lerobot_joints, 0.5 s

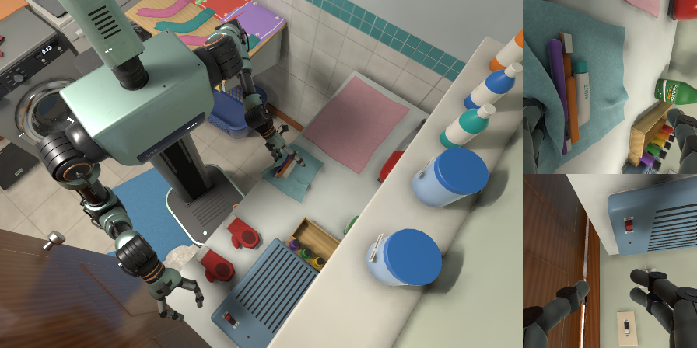R joints -4 12 137 7 -83 -81, 510 -260 1094, 77 0 -64, 0 100 0, 45, tips 0 -32 145, 12 31 146, -12 30 146. L joints -55 32 136 -20 -42 -126, 312 331 932, 72 14 -68, 67 12 73, 126, tips 0 73 145, 12 -72 146, -12 -72 146. Torso joints 821. Base. Camera 611 -73 2033, -28 24 -93, 64 77 0
{"right_j1.pos": -3.7, "right_j2.pos": 11.7, "right_j3.pos": 136.8, "right_j4.pos": 7.0, "right_j5.pos": -82.7, "right_j6.pos": -81.4, "right_grip.pos": 36, "right_thumb_x.pos": 0.0, "right_thumb_y.pos": -32.0, "right_thumb_z.pos": 145.2, "right_index_x.pos": 11.5, "right_index_y.pos": 30.6, "right_index_z.pos": 146.5, "right_middle_x.pos": -11.5, "right_middle_y.pos": 30.1, "right_middle_z.pos": 146.4, "left_j1.pos": -55.4, "left_j2.pos": 32.0, "left_j3.pos": 135.9, "left_j4.pos": -19.7, "left_j5.pos": -41.6, "left_j6.pos": -125.9, "left_grip.pos": 100, "left_thumb_x.pos": 0.0, "left_thumb_y.pos": 73.4, "left_thumb_z.pos": 145.2, "left_index_x.pos": 11.5, "left_index_y.pos": -71.8, "left_index_z.pos": 146.2, "left_middle_x.pos": -11.5, "left_middle_y.pos": -72.4, "left_middle_z.pos": 146.1, "t1.pos": 820.9, "forward.pos": 0.0, "left.pos": 0.0, "turn_left.pos": 0.0}

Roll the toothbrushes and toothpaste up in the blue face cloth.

{"right_j1.pos": -3.6, "right_j2.pos": 11.6, "right_j3.pos": 136.8, "right_j4.pos": 6.9, "right_j5.pos": -82.7, "right_j6.pos": -81.5, "right_grip.pos": 36, "right_thumb_x.pos": 0.0, "right_thumb_y.pos": -32.1, "right_thumb_z.pos": 145.2, "right_index_x.pos": 11.5, "right_index_y.pos": 31.0, "right_index_z.pos": 146.8, "right_middle_x.pos": -11.5, "right_middle_y.pos": 31.1, "right_middle_z.pos": 146.1, "left_j1.pos": -54.5, "left_j2.pos": 35.2, "left_j3.pos": 136.7, "left_j4.pos": -17.3, "left_j5.pos": -44.5, "left_j6.pos": -124.2, "left_grip.pos": 100, "left_thumb_x.pos": 0.0, "left_thumb_y.pos": 72.8, "left_thumb_z.pos": 145.2, "left_index_x.pos": 11.5, "left_index_y.pos": -70.7, "left_index_z.pos": 146.4, "left_middle_x.pos": -11.5, "left_middle_y.pos": -71.8, "left_middle_z.pos": 146.3, "t1.pos": 820.9, "forward.pos": 0.1, "left.pos": 0.0, "turn_left.pos": 0.0}
